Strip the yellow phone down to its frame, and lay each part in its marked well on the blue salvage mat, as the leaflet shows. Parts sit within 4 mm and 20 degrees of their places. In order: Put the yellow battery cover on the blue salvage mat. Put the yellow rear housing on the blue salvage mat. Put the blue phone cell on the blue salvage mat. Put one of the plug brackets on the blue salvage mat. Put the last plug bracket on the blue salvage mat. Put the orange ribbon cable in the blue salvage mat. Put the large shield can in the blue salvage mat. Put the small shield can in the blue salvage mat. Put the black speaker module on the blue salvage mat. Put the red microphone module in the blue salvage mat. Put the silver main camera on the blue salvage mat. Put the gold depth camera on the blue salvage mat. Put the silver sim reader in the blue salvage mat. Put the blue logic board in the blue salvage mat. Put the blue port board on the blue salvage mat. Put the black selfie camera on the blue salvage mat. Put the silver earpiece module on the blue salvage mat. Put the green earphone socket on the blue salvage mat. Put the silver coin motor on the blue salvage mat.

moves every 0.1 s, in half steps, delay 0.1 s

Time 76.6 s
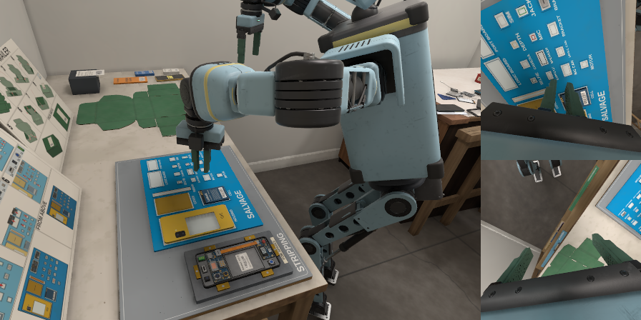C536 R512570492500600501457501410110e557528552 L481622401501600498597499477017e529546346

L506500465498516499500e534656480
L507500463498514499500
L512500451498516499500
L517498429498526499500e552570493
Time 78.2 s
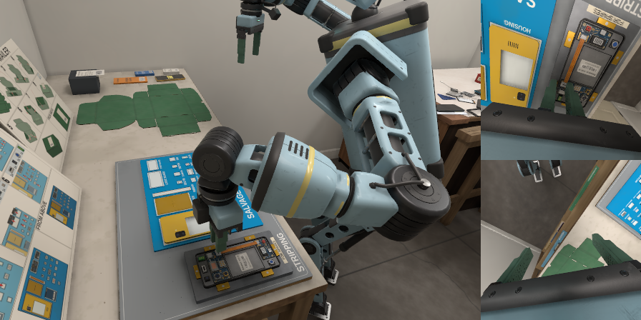C536 R512570492500600501457501410110e557528552 L496625343502600498543497410017e571581332

hold
L500500500
L499500502500500500500
L500500500
L500500500
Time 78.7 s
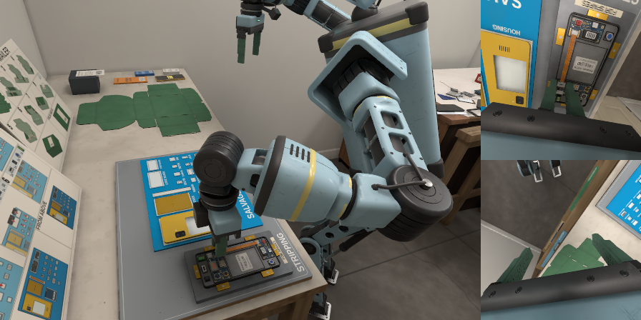C536 R512570492500600501457501410110e557528552 L497626341502600498534497406017e571581332

L501504498
L503508499
L503512499
L500512500
L500508500
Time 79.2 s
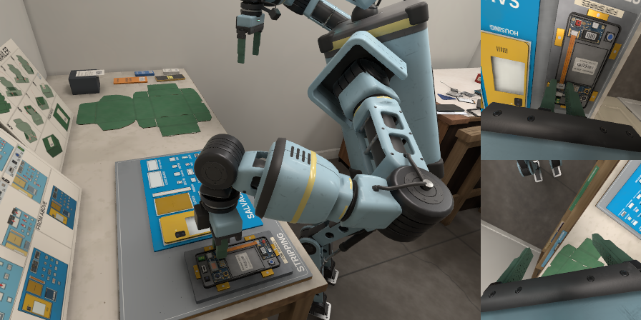C536 R512570492500600501457501410110e557528552 L497627341502600498534497406017e572582332

L500504500
hold
hold
L500502500500500500492
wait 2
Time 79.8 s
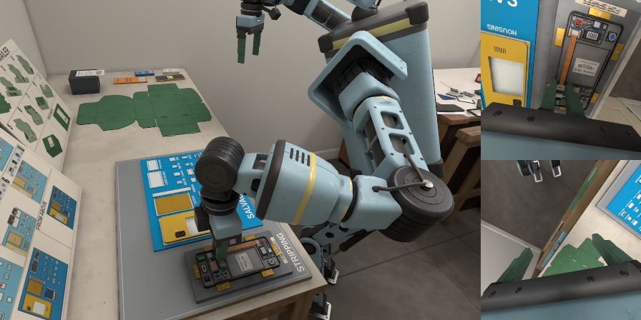C536 R512570492500600501457501410110e557528552 L497628341501600498534497406017e572582332

hold
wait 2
L500490500
L500480504
L495476520
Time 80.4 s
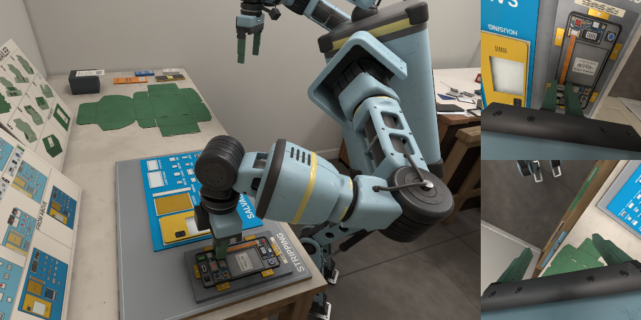C536 R512570492500600501457501410110e557528552 L497627341501600498534497406014e572582332

L491478541
L486484561
L483490578
L482492589
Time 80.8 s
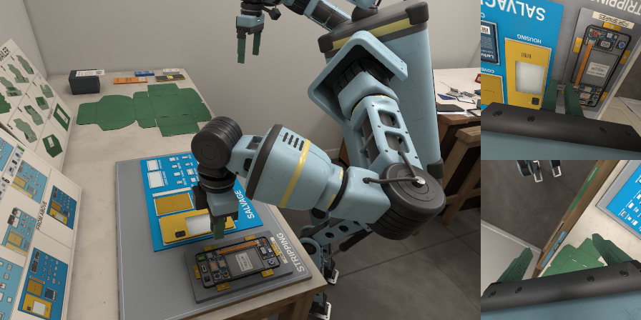C536 R512570492500600501457501410110e557528552 L495623351501600497534497406014e568581332

L481496595
L479498598
L477500597
L477502597
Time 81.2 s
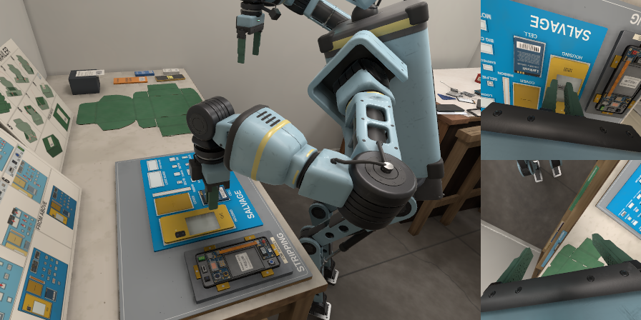C536 R512570492500600501457501410110e557528552 L491622369501600497534497406014e556576333

L479502598504500500500
L479504598
L480504597502500501500
L479506598
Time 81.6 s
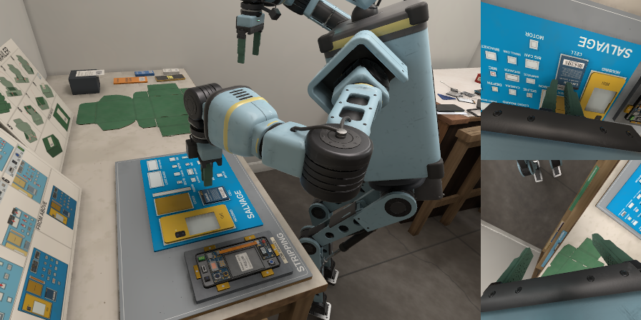C536 R512570492500600501457501410110e557528552 L486623391501600499534498406014e540567338

L477508597
Re500500500 L478512591e426460557
L483512582
L485514570
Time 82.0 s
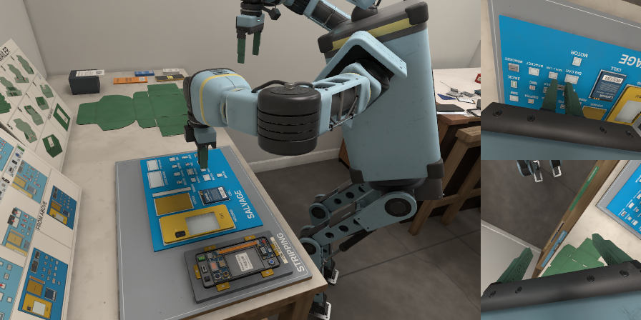C536 R512570492500600501457501410110e557528552 L480625414501600498534498406014e522555349

L487512555
L490514538502500501500
L494514522
L497508510
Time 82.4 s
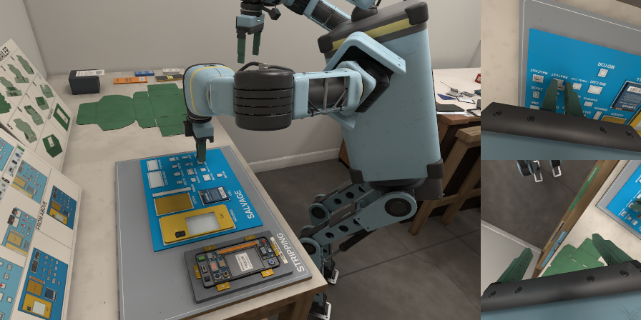C536 R512570492500600501457501410110e557528552 L478628424500600499534499406014e513551359

hold
L500500500
hold
L500502500
L500510500
L500516500
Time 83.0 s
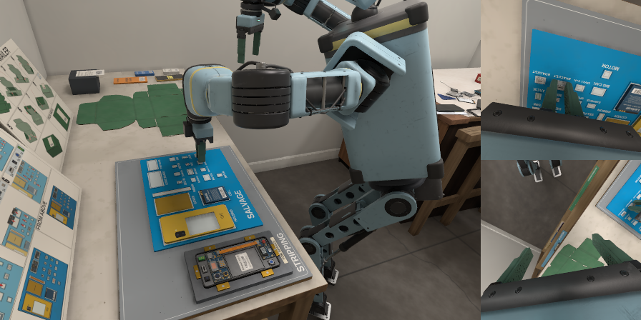C536 R512570492500600501457501410110e557528552 L478629425500600499534499406014e512551360

L500512500
hold
hold
L500500500501498498510
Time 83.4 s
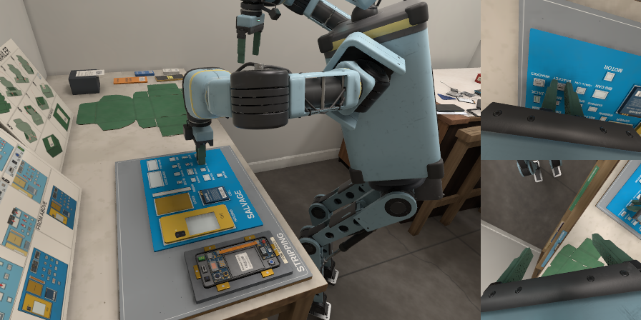C536 R512570492500600501457501410110e557528552 L478631425500600499534499406014e511552361

L500500500501498498505
L500500500500500500500
hold
L500494500
L500482500
